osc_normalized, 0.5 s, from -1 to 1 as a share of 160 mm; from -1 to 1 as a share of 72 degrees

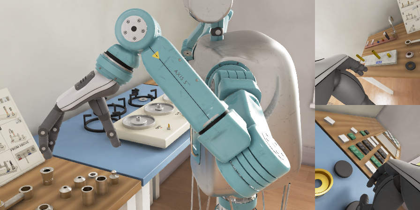R 88 -810 89, 0 1 -100, -39 -92 -1, 10, tips 18 29 107, 17 65 108, 6 43 74. L 389 488 341, 0 0 -100, -97 -25 0, 96, tips 15 12 123, 21 -106 124, 4 -106 125. Base. Camera 250 1107 628, 1 -95 -33, -100 0 -2

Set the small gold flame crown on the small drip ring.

[-0.493, 0.426, -0.088, -0.006, -0.002, -0.459, 0.80, 0.000, 0.000, 0.000, 0.000, 0.000, 0.000, 0.000, 0.000, 0.000, 0.000, 0.000, 0.000, 0.000, 0.000, 0.000, -1.00, 0.000, 0.000, 0.000, 0.000, 0.000, 0.000, 0.000, 0.000, 0.000, 0.000, 0.000, 0.000]
